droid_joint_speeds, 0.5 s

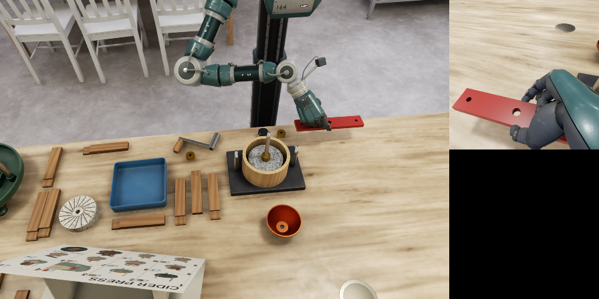R joints 36 33 -73 123 12 -60 97, 414 106 94, -3 61 -79, 100 3 -2, 24, tips 14 20 124, 15 73 126, 6 45 63, -10 42 56, -22 42 50. Torso joints 848. Base. Camera 1123 -265 903, -61 2 -79, 7 100 -3

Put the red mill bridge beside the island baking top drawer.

[-0.21, -0.21, -0.11, -0.31, -0.35, 0.17, 0.08, 0.91, 0.000, 0.000, 0.000, 0.000, 0.000, 0.000, 0.000, 0.000, 0.000, 0.000, 0.000, 0.000, 0.000, 0.000, 0.000, -0.001, 0.000, 0.000, 0.000]
